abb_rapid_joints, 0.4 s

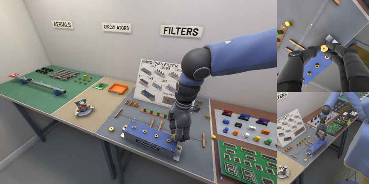R joints 118 23 -109 131 -68 15 -13, 536 -20 87, 0 0 -100, -87 -50 -1, 11, tips 0 -18 176, 15 18 177, -15 14 177. Torso joints 595. Camera 140 24 576, 78 27 -57, 32 -95 0
MoveAbsJ [118.3,23.5,-108.6,131.1,-68.0,14.6,-13.5], vmax, fine, tool0;
g_MoveTo 11.5;
Set_thumb [0.0,-17.7,176.0];
Set_index [15.2,18.2,177.3];
Set_middle [-15.2,14.3,176.9];
Set_torso [594.7];

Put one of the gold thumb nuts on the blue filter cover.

MoveAbsJ [117.0,24.2,-107.4,131.0,-69.3,14.1,30.6], vmax, fine, tool0;
g_MoveTo 0.0;
Set_thumb [0.0,-6.9,171.7];
Set_index [15.2,7.0,173.4];
Set_middle [-15.2,7.5,174.9];
Set_torso [595.5];
